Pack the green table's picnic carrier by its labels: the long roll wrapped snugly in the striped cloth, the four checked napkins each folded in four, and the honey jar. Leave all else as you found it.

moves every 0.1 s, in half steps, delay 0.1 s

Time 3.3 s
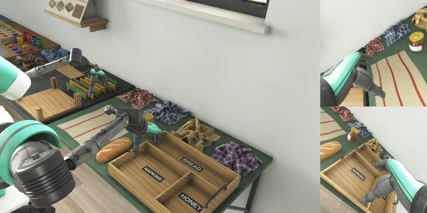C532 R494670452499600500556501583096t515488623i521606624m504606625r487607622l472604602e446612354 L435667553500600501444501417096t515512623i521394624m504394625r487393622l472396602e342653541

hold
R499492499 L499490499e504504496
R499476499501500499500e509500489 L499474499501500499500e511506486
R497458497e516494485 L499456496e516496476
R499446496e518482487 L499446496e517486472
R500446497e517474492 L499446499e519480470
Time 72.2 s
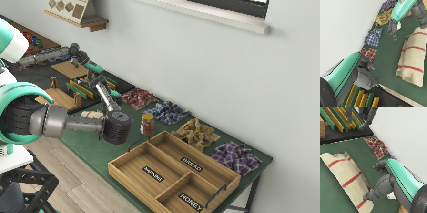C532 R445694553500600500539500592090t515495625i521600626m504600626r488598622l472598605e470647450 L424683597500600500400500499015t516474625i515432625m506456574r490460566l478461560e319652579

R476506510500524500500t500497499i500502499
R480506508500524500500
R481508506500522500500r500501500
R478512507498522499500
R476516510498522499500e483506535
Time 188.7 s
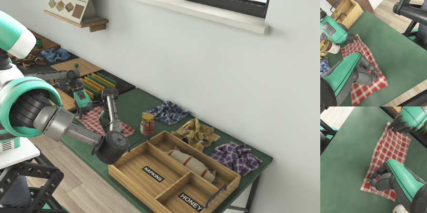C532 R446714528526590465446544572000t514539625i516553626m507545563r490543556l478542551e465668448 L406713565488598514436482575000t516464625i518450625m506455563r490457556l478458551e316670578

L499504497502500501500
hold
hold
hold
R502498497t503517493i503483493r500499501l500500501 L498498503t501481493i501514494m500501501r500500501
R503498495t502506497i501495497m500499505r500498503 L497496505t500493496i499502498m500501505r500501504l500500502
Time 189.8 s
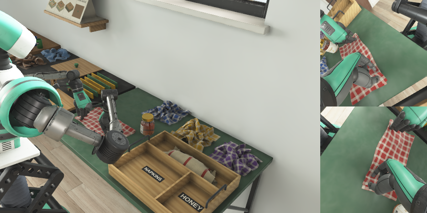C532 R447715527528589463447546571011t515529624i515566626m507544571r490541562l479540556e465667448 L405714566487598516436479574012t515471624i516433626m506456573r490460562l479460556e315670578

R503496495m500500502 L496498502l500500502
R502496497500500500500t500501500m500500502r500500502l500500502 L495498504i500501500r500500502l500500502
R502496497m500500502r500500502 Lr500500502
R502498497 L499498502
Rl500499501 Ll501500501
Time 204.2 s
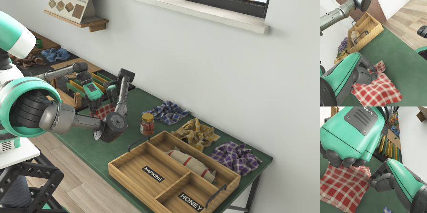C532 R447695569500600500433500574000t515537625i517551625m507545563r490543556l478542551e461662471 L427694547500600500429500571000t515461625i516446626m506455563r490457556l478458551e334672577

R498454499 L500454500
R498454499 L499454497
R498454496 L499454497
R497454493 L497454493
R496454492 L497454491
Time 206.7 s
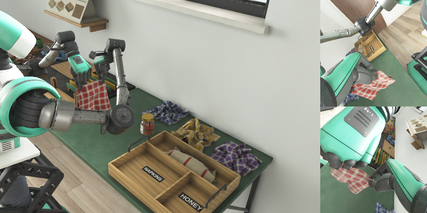C532 R439652549500600500433500574000t515537625i517551625m507545563r490543556l478542551e469650466 L419651528500600500429499570000t515461625i516446626m506455563r490457556l478458551e351657581

L500498500
hold
hold
hold
hold
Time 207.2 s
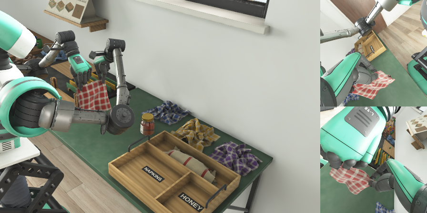C532 R439652549500600500433500574000t515537625i517551625m507545563r490543556l478542551e469650466 L419650528500600500429499570000t515461625i516446626m506455563r490457556l478458551e351657581

hold
hold
hold
hold
hold
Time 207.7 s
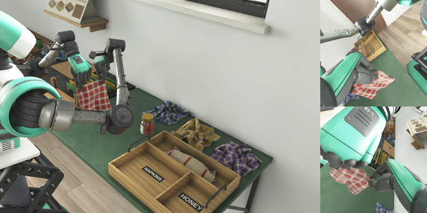C532 R439652549500600500433500574000t515537625i517551625m507545563r490543556l478542551e469650466 L419650528500600500429499570000t515461625i516446626m506455563r490457556l478458551e351657581

hold
hold
hold
hold
hold
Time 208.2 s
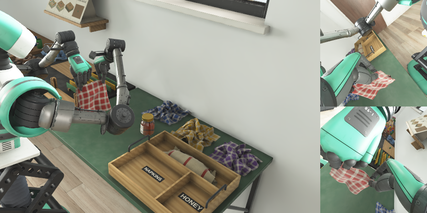C532 R439652549500600500433500574000t515537625i517551625m507545563r490543556l478542551e469650466 L419650528500600500429499570000t515461625i516446626m506455563r490457556l478458551e351657581

hold
B500498500
B500493500
B500485500
B500476500
R506498495502500501500 B500468500
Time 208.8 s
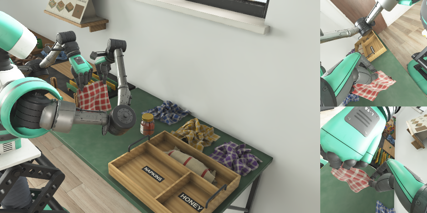C532 R441652547501600499433501574000t515537625i517551625m507545563r490543556l478542551e471650464 L422650526500600500429500570000t515461625i516446626m506455563r490457556l478458551e353657579

B500461500
B500455500
B500449500
B500444499
B501441499
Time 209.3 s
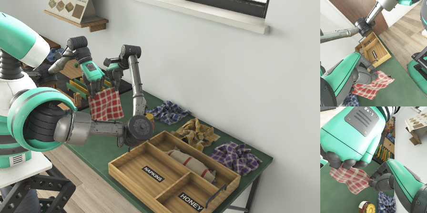C532 R458652530500600500433500574000t515537625i517551625m507545563r490543556l478542551e487650448 L438650509500600500429500570000t515461625i516446626m506455563r490457556l478458551e369657564

R502500497 B501438500
B500437500
B500436500
B500437500
B500438500
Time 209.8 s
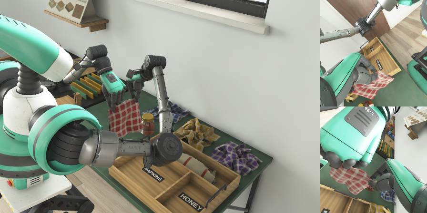C532 R482652506500600500433500574000t515537625i517551625m507545563r490543556l478542551e510650425 L463650485500600500429500571000t515461625i516446626m506455563r490457556l478458551e392657541

B500441499
B501445499
B501450500
B500456500
B500463500
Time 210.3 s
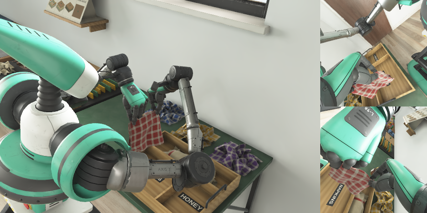C532 R504652486500600500433500574000t515537625i517551625m507545563r490543556l478542551e532650404 L484650464499600501429499571000t515461625i516446626m506455563r490457556l478458551e414657520

B500470500
L496498502 B500477500
B500485500
hold
hold
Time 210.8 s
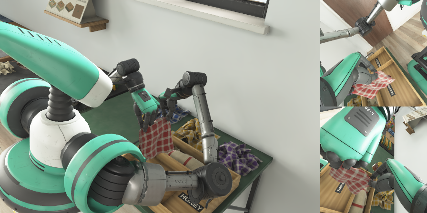C532 R513652476500600500433500574000t515537625i517551625m507545563r490543556l478542551e542650393 L493650455499600501429499571000t515461625i516446626m506455563r490457556l478458551e425657509

hold
hold
hold
hold
hold
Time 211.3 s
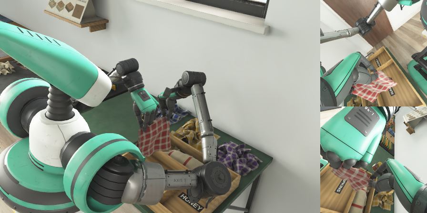C532 R512652477500600500433500574000t515537625i517551625m507545563r490543556l478542551e542650393 L492650456500600500429500571000t515461625i516446626m506455563r490457556l478458551e425657509

hold
hold
hold
hold
hold
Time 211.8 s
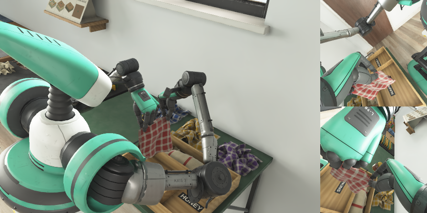C532 R512652477500600500433500574000t515537625i517551625m507545563r490543556l478542551e542650393 L493650456500600500429500571000t515461625i516446626m506455563r490457556l478458551e425657509

hold
hold
hold
hold
hold
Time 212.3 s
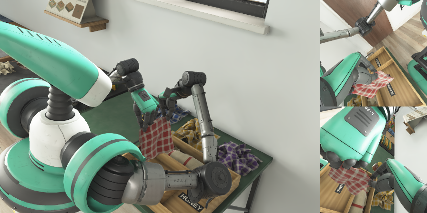C532 R512652477500600500433500574000t515537625i517551625m507545563r490543556l478542551e542650393 L493650456500600500429499571000t515461625i516446626m506455563r490457556l478458551e425657509

hold
hold
hold
hold
hold
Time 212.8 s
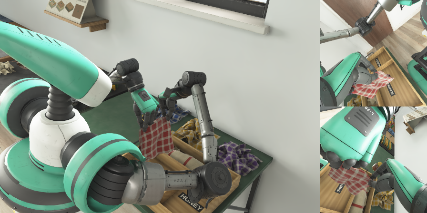C532 R512652477500600500433500574000t515537625i517551625m507545563r490543556l478542551e542650393 L493650456500600500429499571000t515461625i516446626m506455563r490457556l478458551e425657509

hold
hold
hold
hold
hold
